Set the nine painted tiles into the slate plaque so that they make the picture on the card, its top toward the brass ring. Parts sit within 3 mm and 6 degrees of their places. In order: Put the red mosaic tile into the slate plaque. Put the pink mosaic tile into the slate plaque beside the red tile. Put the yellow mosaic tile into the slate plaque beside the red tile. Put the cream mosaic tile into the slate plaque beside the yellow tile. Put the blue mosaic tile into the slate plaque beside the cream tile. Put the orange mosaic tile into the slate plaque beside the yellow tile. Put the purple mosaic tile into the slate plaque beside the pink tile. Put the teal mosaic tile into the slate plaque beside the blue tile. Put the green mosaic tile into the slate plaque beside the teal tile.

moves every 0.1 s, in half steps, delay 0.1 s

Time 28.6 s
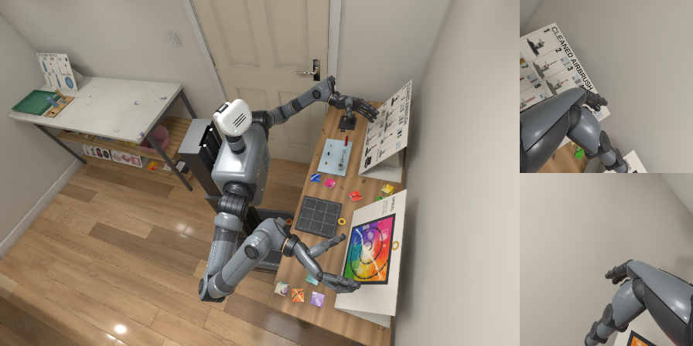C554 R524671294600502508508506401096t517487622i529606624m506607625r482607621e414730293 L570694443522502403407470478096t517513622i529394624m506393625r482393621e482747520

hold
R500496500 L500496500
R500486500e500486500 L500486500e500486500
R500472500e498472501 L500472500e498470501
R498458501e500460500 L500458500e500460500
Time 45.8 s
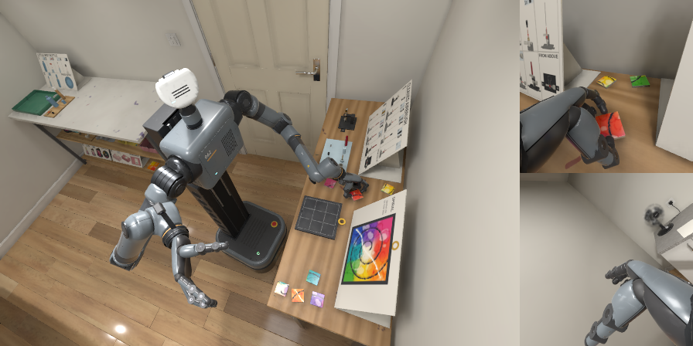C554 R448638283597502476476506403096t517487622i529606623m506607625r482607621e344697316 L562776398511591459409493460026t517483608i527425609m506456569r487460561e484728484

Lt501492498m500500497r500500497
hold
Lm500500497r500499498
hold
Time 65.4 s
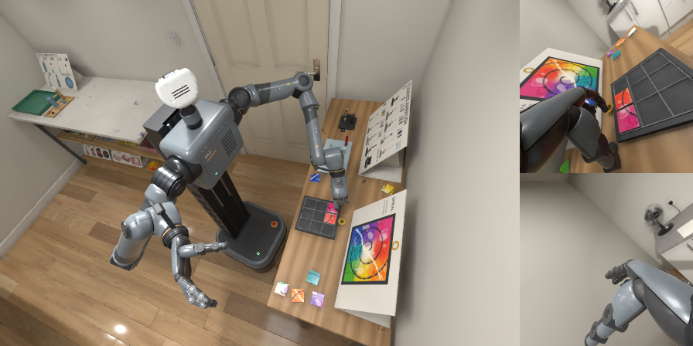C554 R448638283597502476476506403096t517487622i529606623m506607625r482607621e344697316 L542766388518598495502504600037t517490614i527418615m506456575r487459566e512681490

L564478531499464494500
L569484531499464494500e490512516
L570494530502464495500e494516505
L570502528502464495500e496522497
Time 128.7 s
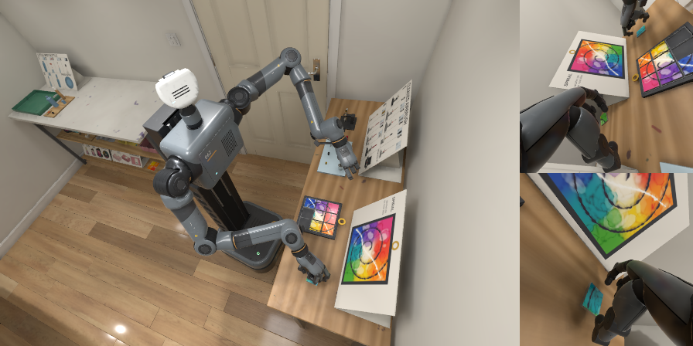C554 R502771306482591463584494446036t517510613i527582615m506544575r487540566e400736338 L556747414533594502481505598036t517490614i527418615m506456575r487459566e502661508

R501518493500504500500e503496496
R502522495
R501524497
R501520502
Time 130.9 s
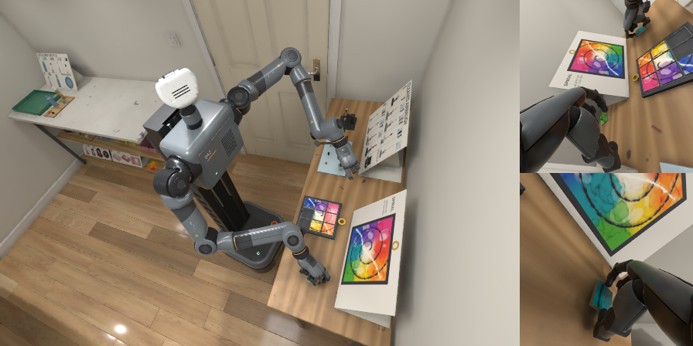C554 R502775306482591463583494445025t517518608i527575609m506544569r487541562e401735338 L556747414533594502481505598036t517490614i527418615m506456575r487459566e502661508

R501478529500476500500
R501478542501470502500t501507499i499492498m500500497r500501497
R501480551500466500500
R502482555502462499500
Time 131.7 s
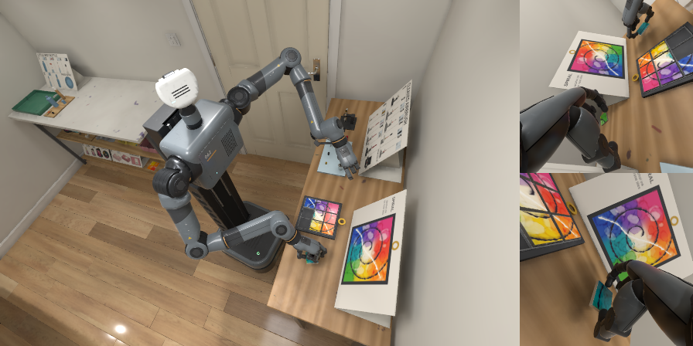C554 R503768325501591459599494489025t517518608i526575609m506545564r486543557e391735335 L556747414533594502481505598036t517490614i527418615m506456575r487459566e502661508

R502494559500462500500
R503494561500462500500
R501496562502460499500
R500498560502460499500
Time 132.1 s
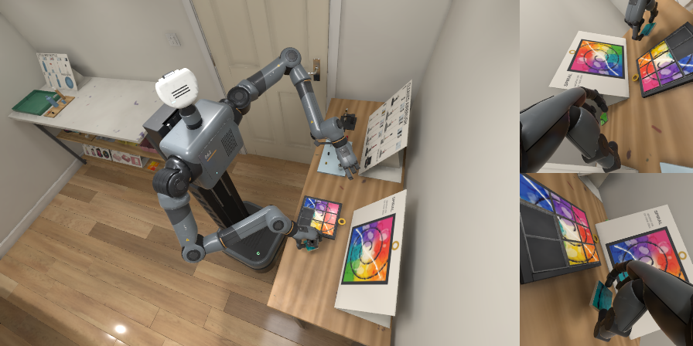C554 R504766336511591460599494515025t517518608i526575609m506545563r486543557e389732331 L556747414533594502481505598036t517490614i527418615m506456575r487459566e502661508

R502498559502462499500
R502500559503462501500
R503500561501462502500
R501502562500462500500
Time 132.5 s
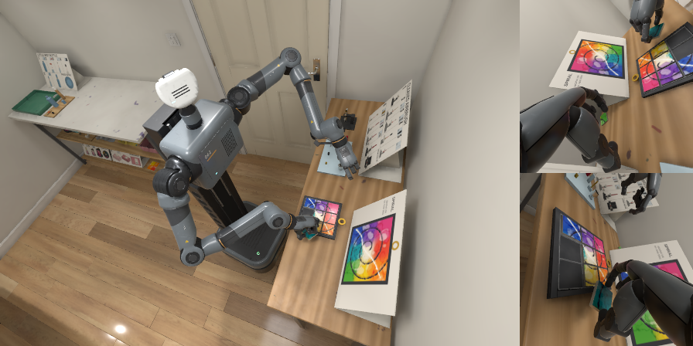C554 R505766351523591467589494546025t517518608i526575609m506545563r486543557e389730327 L556746414533594502481505598036t517490614i527418615m506456575r487459566e502661508

R500500560502460499500
R500502560502460499500
R502504559500462500500
R504506558501462502500
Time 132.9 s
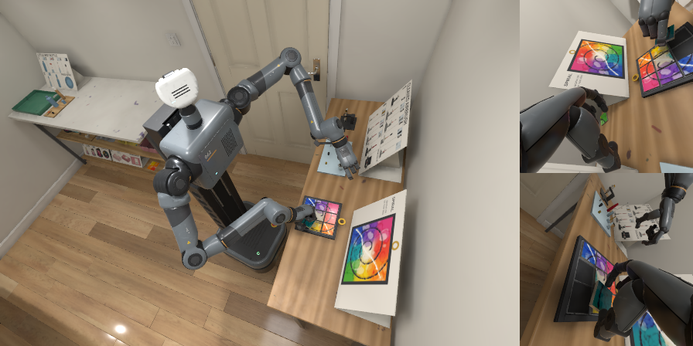C554 R506767365533591474572494569025t517518608i526575609m506545563r486543557e393726323 L556746414533594502481505598036t517490614i527418615m506456575r487459566e502661508

R503506552503464501500
R502508546502470499500
R499510534502478499500
R500508522500484500500
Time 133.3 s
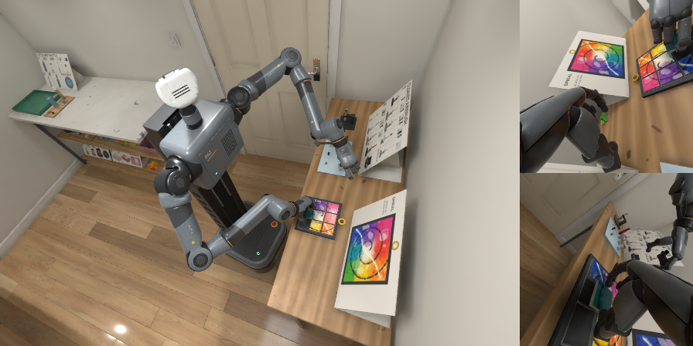C554 R507768376538591483553494585025t517518608i526575609m506545563r486543557e399723320 L556747414533594502481505598036t517490614i527418615m506456575r487459566e502661508

R501504511500490500500
hold
hold
hold
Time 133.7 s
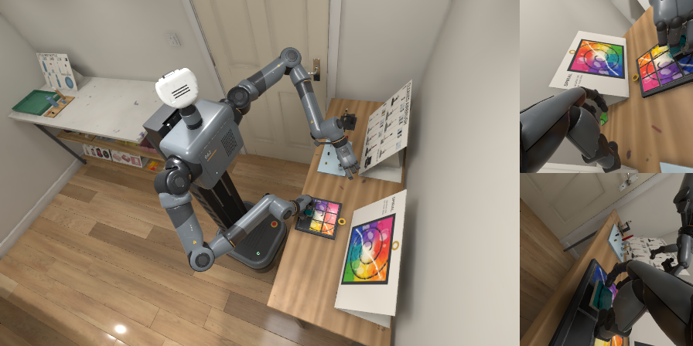C554 R507769378539591486548494588025t517518608i526575609m506545563r486543557e402722319 L556747414533594502481505598036t517490614i527418615m506456575r487459566e502661508

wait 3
R497510499507500510500
R497518499512502516500
R499518498508502512500
R502514499503500505500
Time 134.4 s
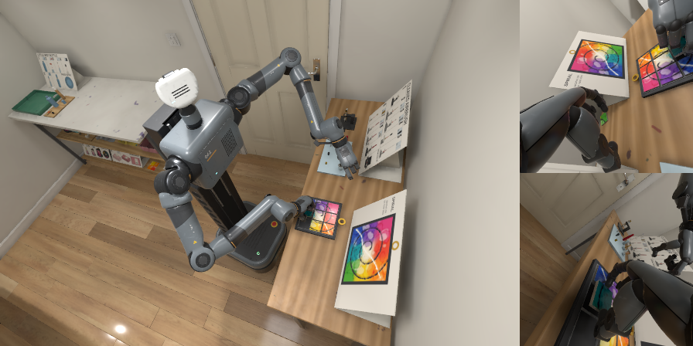C554 R506771378533594490549493587025t517518608i526575609m506545563r486543557e403721318 L556746414533594502481505598036t517490614i527418615m506456575r487459566e502661508

R500512500
R499508503t502506499i500494498
Rt501502500i500498500
Rt500499500i500501500
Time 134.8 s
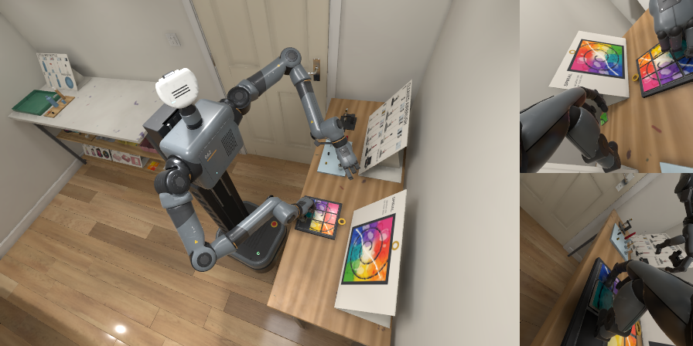C554 R506774378531595491549493587025t517518608i526575609m506545563r486543557e404721319 L556747414533594502481505598036t517490614i527418615m506456575r487459566e502661508

Rt499498500i500502500
Ri500503500
Rt500497501i501503500
Ri500503501
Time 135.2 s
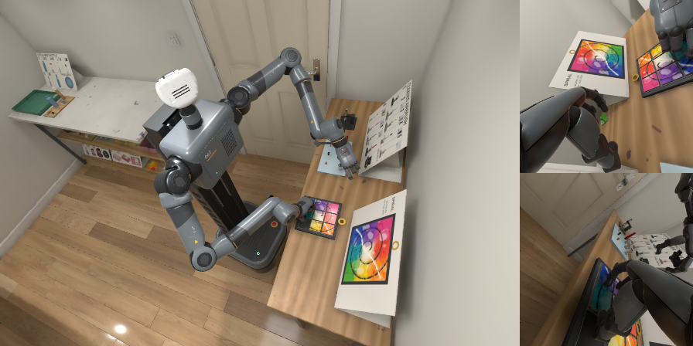C554 R506774378531595491549493587028t517516608i527576609m506545563r486543557e404721319 L556747414533594502481505598036t517490614i527418615m506456575r487459566e502661508

Ri500503500
Rt500499500
R500502500i500503500
R500500500
R500492500
R501482497i500501501
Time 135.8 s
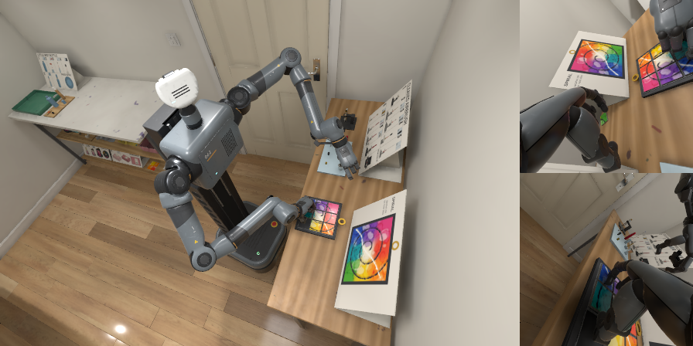C554 R506774378531595491549493587032t517514609i527579609m506545563r486543557e404721319 L556747414533594502481505598036t517490614i527418615m506456575r487459566e502661508

R503472496499500498500i500499501m500499504r500499503
R507470492t500503499i499495499m500499512r500497510
R523474475498500496500t500508499i499490499
R539480456497500495500t500512499i499488499
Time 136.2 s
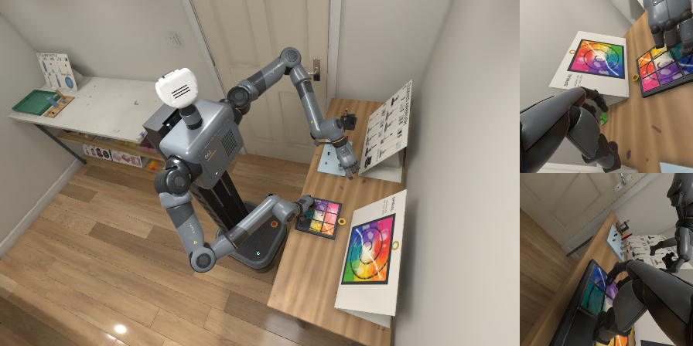C554 R507768377532594490549493587029t517515608i527577610m506543571r487541563e405719317 L556746414533594502481505598036t517490614i527418615m506456575r487459566e502661508

R553488440495500494500t500511500i499488500
R561496434495500494500t500508500i499495500
R559500438495500494500t500505500i499495500
R550504447496500493500t501504500i500496500
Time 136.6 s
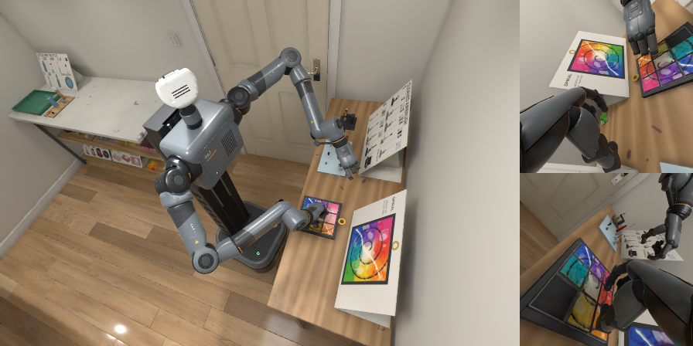C554 R518766366535593488548493587012t517526608i526566609m506544575r487540567e410714315 L556746414533594502481505598036t517490614i527418615m506456575r487459566e502661508

R536508460497500495500t501494499i500497499m500500499r500500499
R521514474498500496500t500496500i500498500r500500499
R510510488t500501500r500501500
R503504496t500503500r500500501
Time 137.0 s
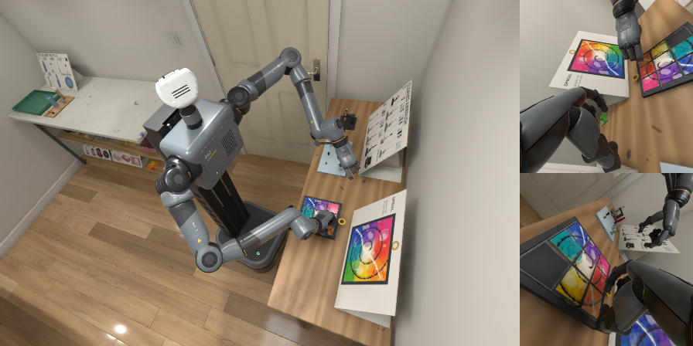C554 R526768357539591486548493587011t518525608i525562609m506544575r487540566e414712315 L556747414533594502481505598036t517490614i527418615m506456575r487459566e502661508

Rt500505500
Rt500501499i500498499r500499500
Rt500503498i500496498m500500498r500500497
Rt500499500i500500499m500500501r500500499
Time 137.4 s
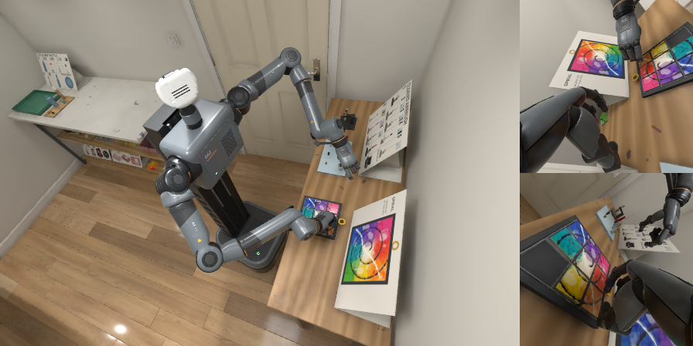C554 R527769357539591486548493587006t518530607i525561609m506544574r487540567e415712315 L556747414533594502481505598036t517490614i527418615m506456575r487459566e502661508

Rt499501501i500502501m500500501
Ri500503501r500500502
R500498500t500501500r500500501
R500488500
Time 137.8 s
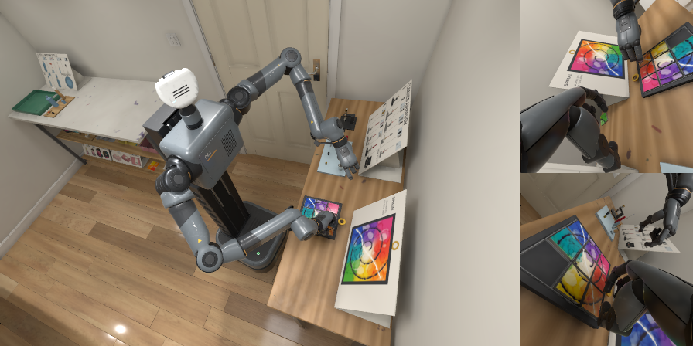C554 R527769357539591486548493587006t517530608i525562609m506544575r487540566e415712315 L556747414533594502481505598036t517490614i527418615m506456575r487459566e502661508

R500474500
R500458500
R500444500
R500432500
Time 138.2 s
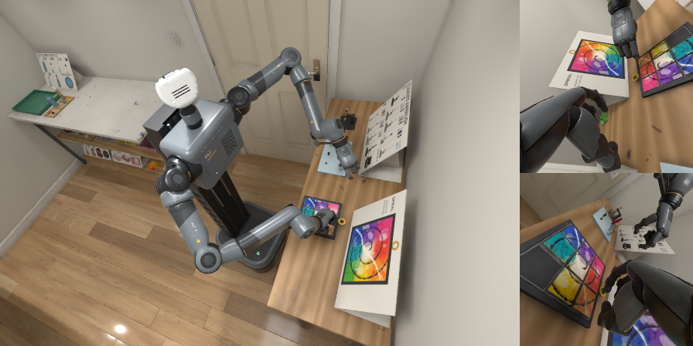C554 R527762357539591486548493587006t517531607i525562609m506544575r487540567e415710313 L556747414533594502481505598036t517490614i527418615m506456575r487459566e502661508

R500426500
R500430500498500501500
R500440500
R500454500
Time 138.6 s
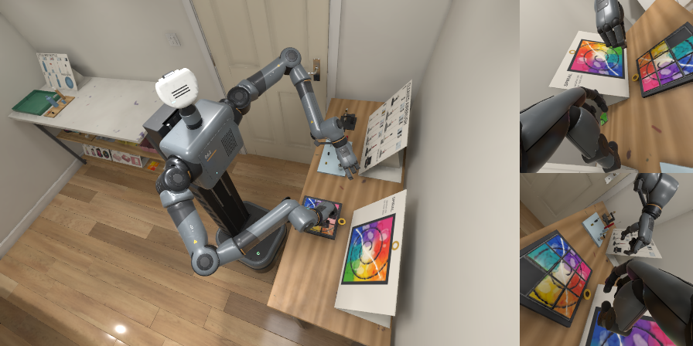C554 R526747357539591485548494587006t517531607i525562609m506544575r487540567e415705310 L556747414533594502481505598036t517490614i527418615m506456575r487459566e502661508

R501466502
R500484500
hold
R500500500
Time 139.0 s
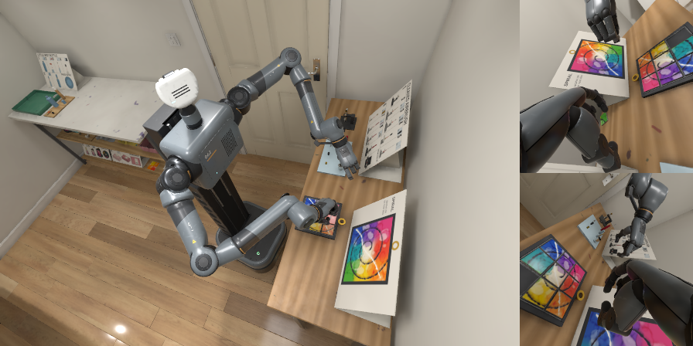C554 R527741357539591485548494587006t517531607i525562609m506544575r487540567e416702309 L556747414533594502481505598036t517490614i527418615m506456575r487459566e502661508

hold
B500500501
B497500509
B491500524
R499498503 L497498504 B484499543
B479499561
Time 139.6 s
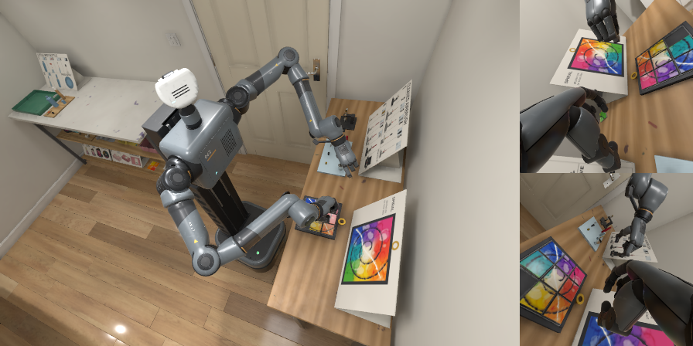C554 R527742359539591486546494588006t517531607i525562609m506544575r487540567e417702310 L555747417533594503479505598036t517490614i527418615m506456575r487459566e499661511

R496494511 L496496511 B476498573
B474498579
B474497579
B476498572
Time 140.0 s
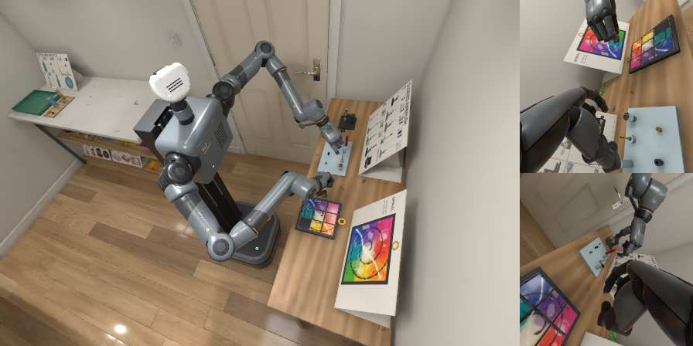C554 R527741392541591494528494596006t517531607i525562609m506544575r487540567e428702319 L543746454532594509460505592036t517490614i527418615m506456575r487459566e474661532

B480498560
B485498544
R502502495 L503502496 B491499526
L505502496 B496499511
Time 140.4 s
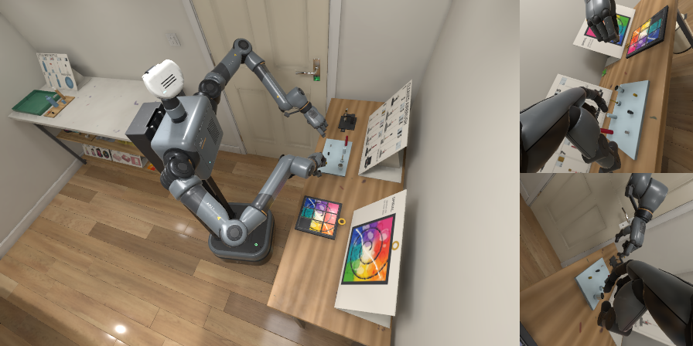C554 R524741417542591500512494599006t517531607i525562609m506544575r487540567e439702330 L530746480531594514446505584036t517490614i527418615m506456575r487459566e447661547

R504504494 L505502491 B499499508
B500499517
L500500500 B500499531
R498498505 L497500508 B500499544
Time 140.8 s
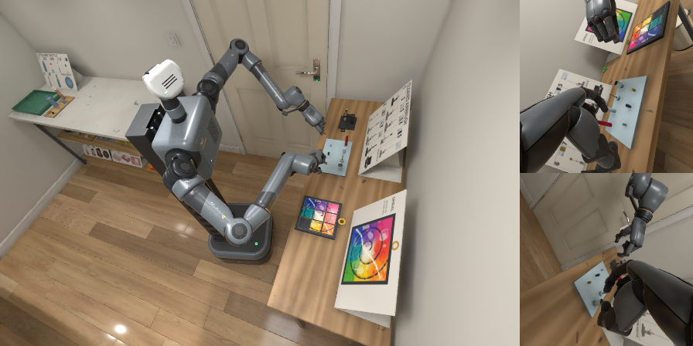C554 R525741421542591502508494599006t517531607i525562609m506544575r487540567e442702332 L529747485530594515443505582036t517490614i527418615m506456575r487459566e442661550

B500499555
R500498504 L498500505 B500499562
B500499568
R500500500 B500499574
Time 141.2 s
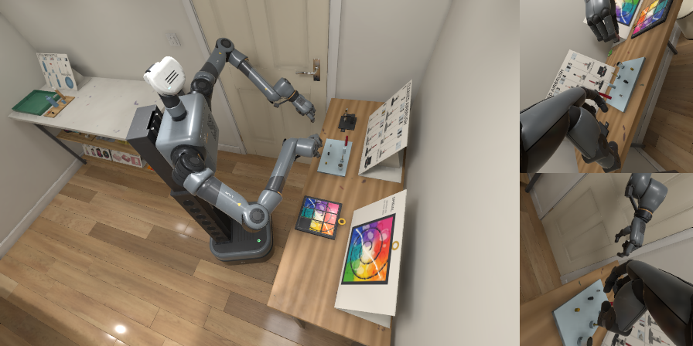C554 R525741446541591509492494599006t517531607i525562609m506544575r487540567e457702343 L518747510527594520430505571036t517490614i527418615m506456575r487459566e423661558

B500499578
B500499581
B500499581
L498500501 B499499580
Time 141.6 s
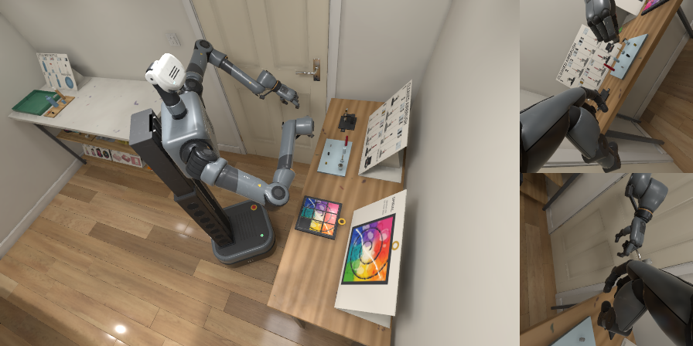C554 R518741479538591518469494595006t517531607i525562609m506544575r487540567e475702363 L496747540522594525416505553036t517490614i527418615m506456575r487459566e394661564

B499499576
B500499571
B501499564
B500499556
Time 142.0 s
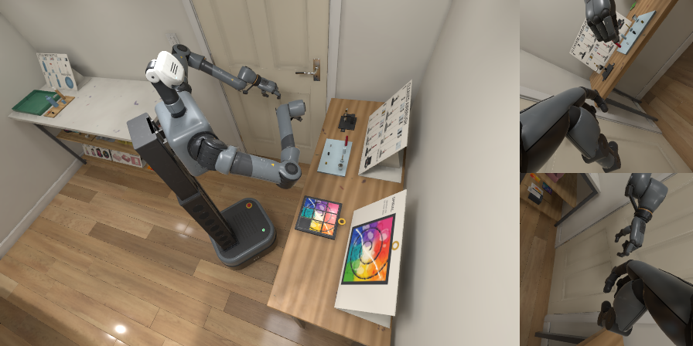C554 R504741509533591526449494586006t517531607i525562609m506544575r487540567e489702386 L470747563516594530406505533036t517490614i527418615m506456575r487459566e364661564

R502500499 L504500498 B500499547
B500499537
R500498496 B500499526
B500499514
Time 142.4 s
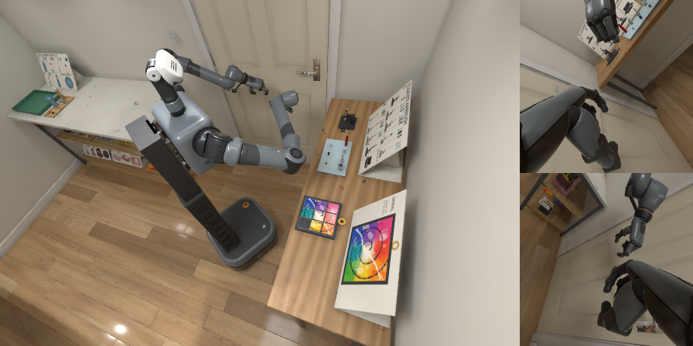C554 R493741524529591530438494578006t517531607i525562609m506544575r487540567e494702403 L452747573512594531402505521036t517490614i527418615m506456575r487459566e345661561

R503500496 L504498498
hold
hold
hold
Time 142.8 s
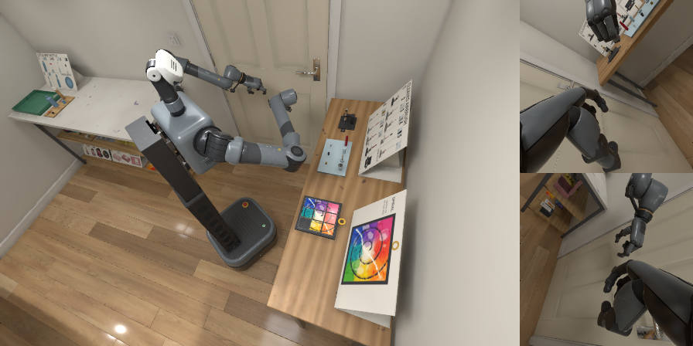C554 R492741526528591530437494577006t517531607i525562609m506544575r487540567e495702405 L450746574511594532402505519036t517490614i527418615m506456575r487459566e342661560

hold
L500488500 B500500500
L500474500
L499458498
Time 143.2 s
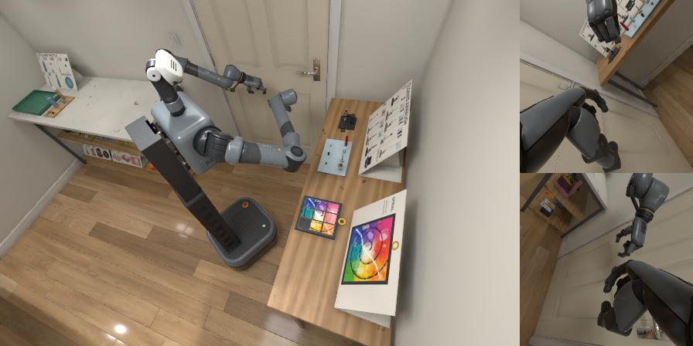C554 R492741526529591530437494577006t517531607i525562609m506544575r487540567e495702405 L451745574511594532402505519036t517490614i527418615m506456575r487459566e342660560

L499444498
L500432500
L500424500
L500428500
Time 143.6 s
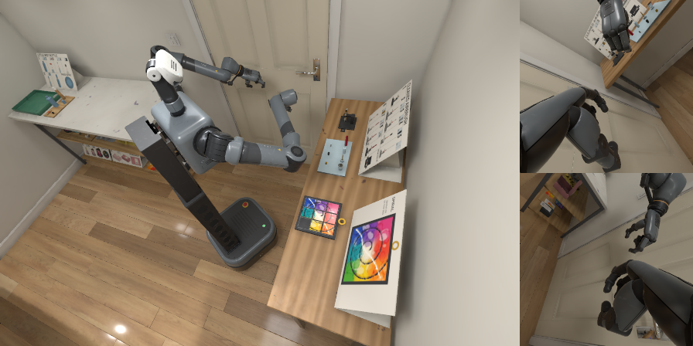C554 R492741526529591530437494577006t517531607i525562609m506544575r487540567e495702405 L450732574511594532402505519036t517490614i527418615m506456575r487459566e340654558

L499438498
L500454500
L500468500500500500500
L500482500
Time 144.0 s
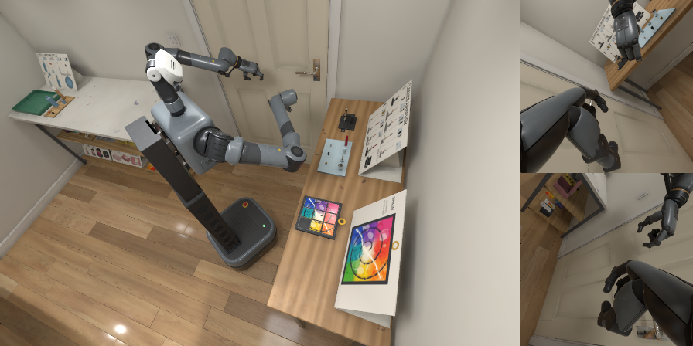C554 R492741526529591530437494577006t517531607i525562609m506544575r487540567e495702405 L450720574511594531402505519036t517490614i527418615m506456575r487459566e337649556

hold
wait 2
B500500498
B502500493
B504500484
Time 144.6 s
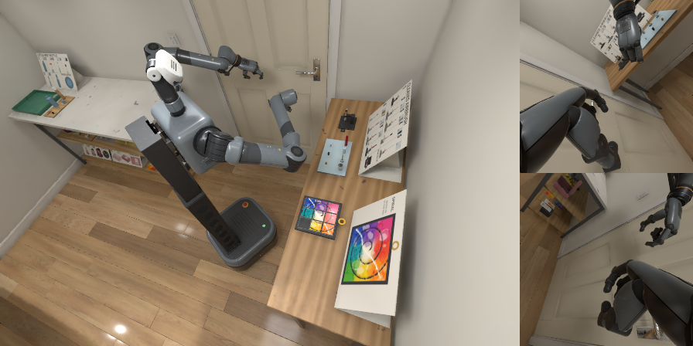C554 R492741526529591530437494577006t517531607i525562609m506544575r487540567e495702405 L450719574511594531402505519036t517490614i527418615m506456575r487459566e336649555

B506500475
R504502498 L506502499 B508500468
B510500461
B512500454
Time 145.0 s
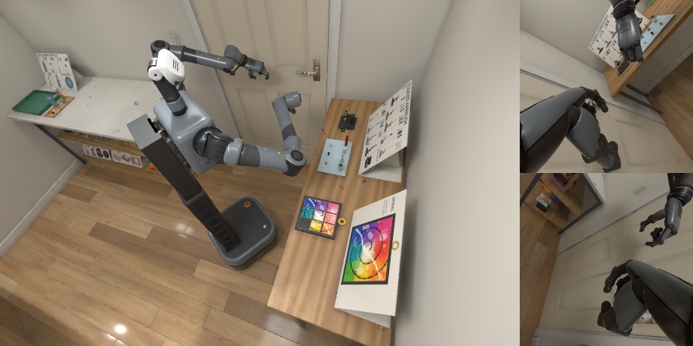C554 R500741519531591528442494581006t517531607i525562609m506544575r487540567e495702399 L462719570513594530404505526036t517490614i527418615m506456575r487459566e347649560

R502500499 B514499448
B515499442
L503500496 B516499436
R501500497 L503498496 B517499432
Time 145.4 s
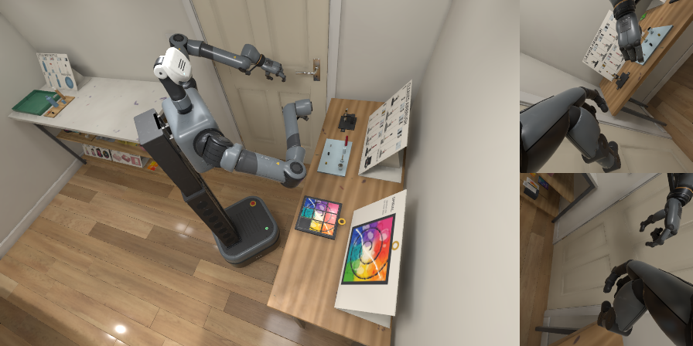C554 R517741502535591523456494589006t517531607i525562609m506544575r487540567e493702384 L487719559518594528409505541036t517490614i527418615m506456575r487459566e372649566

B519499427
B520499423
R501500497 B520498419
B520498418
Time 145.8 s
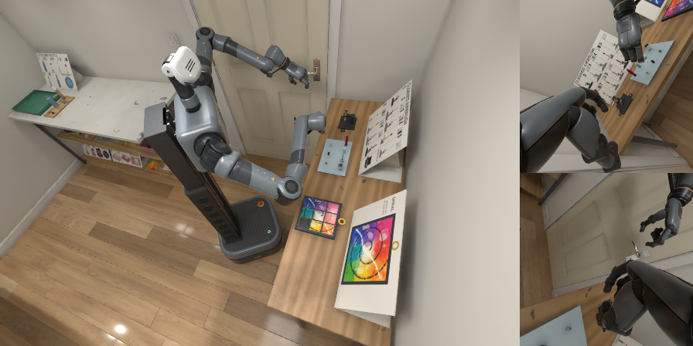C554 R535741475539591515476494597006t517531607i525562609m506544575r487540567e486702365 L519719537523594524420505559036t517490614i527418615m506456575r487459566e408649569

B521498417
B521498418
L499500498 B521498417
B521498419
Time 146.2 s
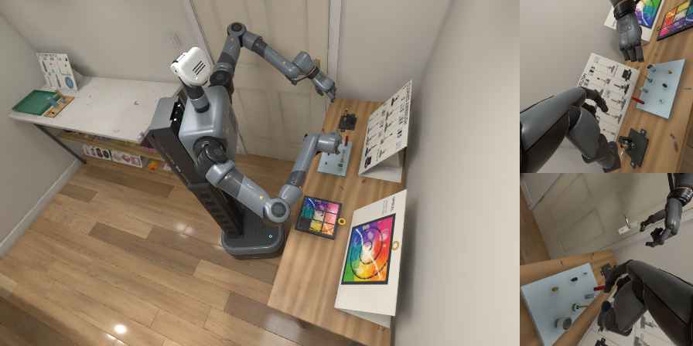C554 R547741444541591506498494600006t517531607i525562609m506544575r487540567e473702345 L545719508528594518435505576036t517490614i527418615m506456575r487459566e448649562

B521498420
B519498423
B518498427
R498498501 B517498432
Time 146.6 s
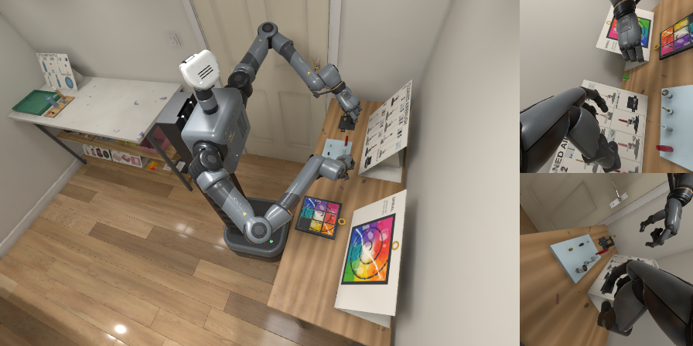C554 R553741403541591495525494597006t517531607i525562609m506544575r487540567e457702330 L568719465532594510458505590036t517490614i527418615m506456575r487459566e485649547

B516498436
L499498503 B515499442
B513499448
B511499454
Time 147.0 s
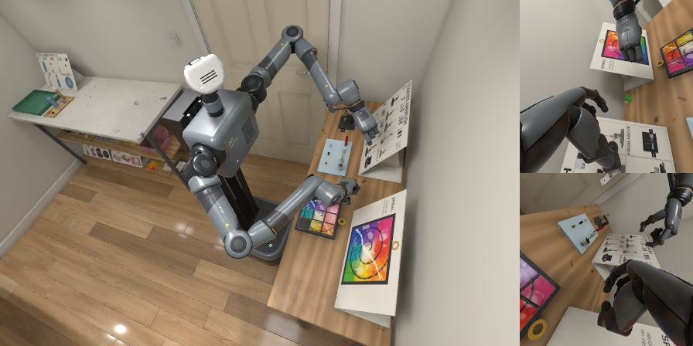C554 R550741374540591487543494590006t517531607i525562609m506544575r487540567e442702321 L576719432533594504476505597036t517490614i527418615m506456575r487459566e511649528

R499498503 B509499460
L497498504 B508499468
R499498503 B506499476
B504499484
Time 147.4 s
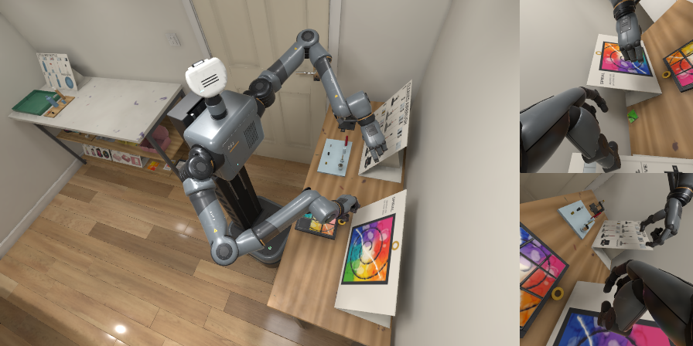C554 R545741357538591483553494584006t517531607i525562609m506544575r487540567e432702316 L578719412533594500487505599036t517490614i527418615m506456575r487459566e525649514

R502500504 L502500504 B501499492
L500500504
hold
hold
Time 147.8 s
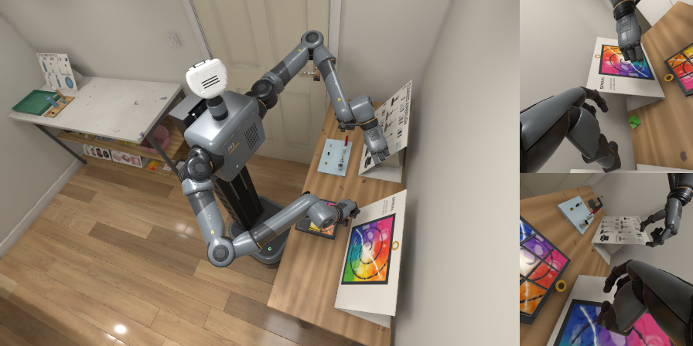C554 R544741353537591482556494583006t517531607i525562609m506544575r487540567e430702316 L579719407533594499490505599036t517490614i527418615m506456575r487459566e527649511

hold
hold
hold
hold
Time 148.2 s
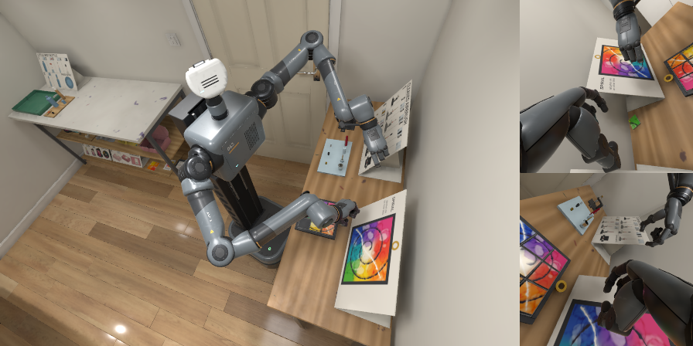C554 R544741353537591481556494583006t517531607i525562609m506544575r487540567e429702316 L578719407533594499490505599036t517490614i527418615m506456575r487459566e527649511

hold
R497494488500502500500t500495500i501505500 L504512494 B500500500
R496486473500506500500t500490501i501510500 L510528484499498498500
R492478457500510500500t500485501i501515500 L519548475500496496500
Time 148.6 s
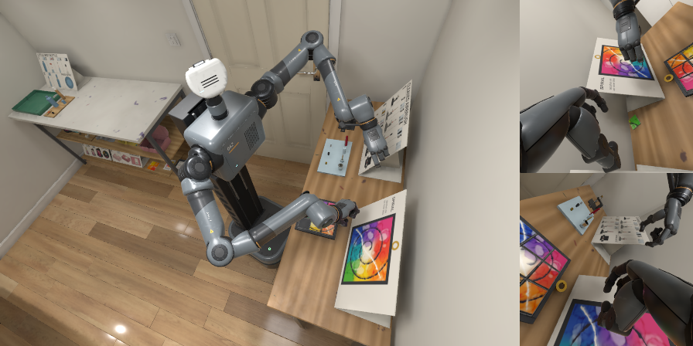C554 R543741352537591481556494582007t517530607i525563609m506544575r487540567e429702316 L578720407533594498490505599036t517490614i527418615m506456575r487459566e528649510

R487474446500512500500t500484506i501517507 L523562469500496496500
R483468433500514500500t499483512i501518515 L528578462500496496500
R478462424500516500500t499483514i501518514 L530586456499496494500
R475458421500516500500t500480510i502517508 L532586456499494494500
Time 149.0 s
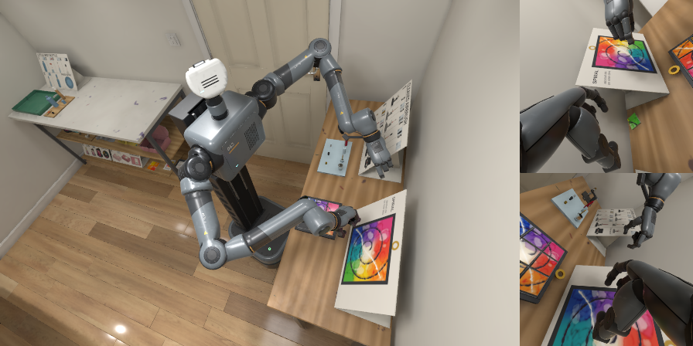C554 R541736343536591478562494578031t517515611i527580613m506544575r487540567e424698313 L583730401536593500488505599036t517490614i527418615m506456575r487459566e535656503

R472458420501518502500t500482503i501515501 L530582456499494494500
R468458422500518500500t501488499 L529578459499494494500
R467458423500518500500t500494498 L528574462499496494500
R465458424500518500500 L527570464498496492500e508564454
